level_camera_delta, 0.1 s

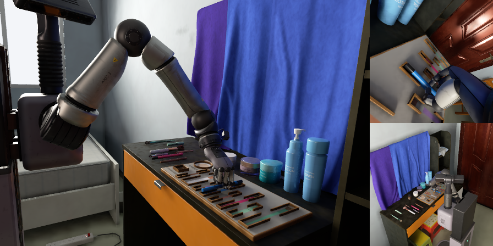R 113 292 638, 0 100 0, 45 0 -89, 1, tips 15 28 90, 16 46 92, 5 38 54, -9 35 49. Base. Camera 1061, 1 18 98, 100 -3 0

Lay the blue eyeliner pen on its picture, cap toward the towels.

R500505500500500500499t500504499i501496498m500500500r500500500
